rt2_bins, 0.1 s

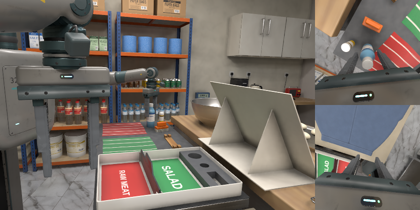R 450 -287 216, 0 0 -100, -82 -58 0, 61. L 383 683 85, -1 0 -100, -34 -94 0, 75. Base. Camera 654 -593 387, -17 97 -18, 98 18 3

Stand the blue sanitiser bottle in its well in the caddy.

0 128 128 128 128 128 128 134 128 128 127 128 128 128 105 128 128 128
